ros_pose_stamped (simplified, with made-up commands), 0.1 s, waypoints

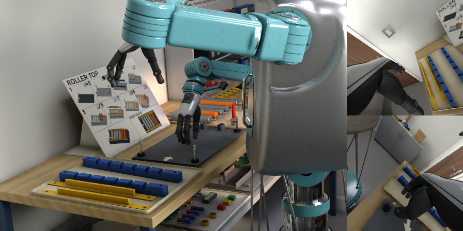R 331 -193 92, 1 0 -100, 34 94 0, 39, tips 16 20 124, 21 74 126, 4 73 125. L 412 89 336, 0 0 -100, -100 0 0, 96, tips 15 12 123, 21 -106 124, 4 -106 125. Base. Camera 69 1482 623, 18 -95 -26, -98 -16 -8
right_pose: {position: {x: 0.3305, y: -0.1932, z: 0.0918}, orientation: {x: 0.174, y: 0.985, z: 0.000, w: 0.004}}
right_gripper: {position: 0.0387}
right_thumb: {thumb_x: 0.0155, thumb_y: 0.0196, thumb_z: 0.1244}
right_index: {index_x: 0.0210, index_y: 0.0735, index_z: 0.1255}
right_middle: {middle_x: 0.0037, middle_y: 0.0730, middle_z: 0.1249}
left_pose: {position: {x: 0.4118, y: 0.0886, z: 0.3364}, orientation: {x: -0.707, y: 0.707, z: 0.000, w: 0.000}}
left_gripper: {position: 0.0960}
left_thumb: {thumb_x: 0.0152, thumb_y: 0.0120, thumb_z: 0.1231}
left_index: {index_x: 0.0212, index_y: -0.1057, index_z: 0.1242}
left_middle: {middle_x: 0.0041, middle_y: -0.1062, middle_z: 0.1253}
base: {forward: 0.0000, left: 0.0000, turn_left: 0.000}

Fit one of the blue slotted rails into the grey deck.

right_pose: {position: {x: 0.4226, y: -0.1593, z: 0.1133}, orientation: {x: 0.171, y: 0.985, z: 0.001, w: 0.002}}
right_gripper: {position: 0.0392}
right_thumb: {thumb_x: 0.0153, thumb_y: 0.0196, thumb_z: 0.1244}
right_index: {index_x: 0.0211, index_y: 0.0738, index_z: 0.1256}
right_middle: {middle_x: 0.0037, middle_y: 0.0730, middle_z: 0.1248}
left_pose: {position: {x: 0.4122, y: 0.0887, z: 0.3363}, orientation: {x: -0.707, y: 0.707, z: 0.000, w: 0.000}}
base: {forward: 0.0002, left: -0.0002, turn_left: 0.000}
